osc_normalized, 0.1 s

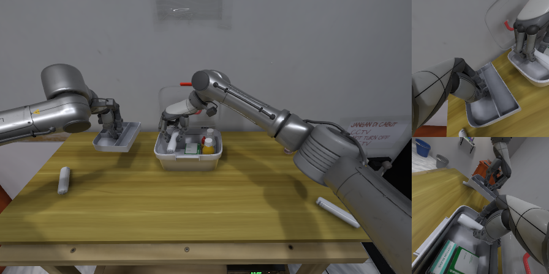R 685 168 854, -1 16 -99, -8 98 16, 15, tips 16 35 134, 25 67 136, 6 66 136, -11 44 70. L 641 342 892, 0 0 -100, -100 -8 0, 0, tips 17 -43 134, 25 -57 135, 6 -57 135, -12 -47 60. Base. Head 5 37. Camera 143 10 1274, 80 7 -60, 9 -100 0

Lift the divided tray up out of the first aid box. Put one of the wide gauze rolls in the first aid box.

[0.002, 0.011, -0.085, 0.000, 0.000, 0.000, 0.73, 0.000, 0.000, 0.000, 0.000, 0.000, 0.000, 0.000, 0.000, 0.000, 0.000, 0.000, 0.000, 0.000, 0.000, 0.000, 0.000, 0.000, 0.000, 1.00, -0.003, 0.000, -0.006, 0.000, 0.000, 0.000, 0.000, 0.000, 0.000, 0.000, 0.000, 0.000, 0.000, 0.000, 0.000, 0.000, 0.000]
